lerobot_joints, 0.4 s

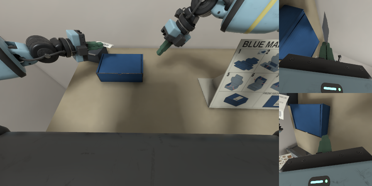R joints 136 33 -104 84 -57 61 26, 594 -91 166, 4 51 -86, 31 -83 -47, 0. L joints 132 61 -111 108 -90 6 91, 627 197 177, 66 -67 -34, 24 -24 94, 0. Torso joints 344. Base. Head 1 60. Camera 202 1 448, 51 1 -86, 1 -100 0
{"right_j1.pos": 136.0, "right_j2.pos": 33.0, "right_j3.pos": -104.1, "right_j4.pos": 84.2, "right_j5.pos": -57.2, "right_j6.pos": 61.4, "right_j7.pos": 26.1, "right_grip.pos": 0, "left_j1.pos": 131.6, "left_j2.pos": 61.0, "left_j3.pos": -111.5, "left_j4.pos": 107.7, "left_j5.pos": -89.6, "left_j6.pos": 6.2, "left_j7.pos": 90.7, "left_grip.pos": 0, "t1.pos": 344.4, "forward.pos": 0.0, "left.pos": 0.0, "turn_left.pos": 0.0, "pan.pos": 0.7, "tilt.pos": 59.6}

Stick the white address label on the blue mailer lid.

{"right_j1.pos": 136.2, "right_j2.pos": 32.4, "right_j3.pos": -104.7, "right_j4.pos": 84.4, "right_j5.pos": -57.6, "right_j6.pos": 58.5, "right_j7.pos": 31.3, "right_grip.pos": 1, "left_j1.pos": 117.0, "left_j2.pos": 61.2, "left_j3.pos": -92.8, "left_j4.pos": 112.7, "left_j5.pos": -121.7, "left_j6.pos": 16.4, "left_j7.pos": 119.2, "left_grip.pos": 2, "t1.pos": 342.3, "forward.pos": 0.0, "left.pos": 0.1, "turn_left.pos": 0.0, "pan.pos": 0.7, "tilt.pos": 59.6}
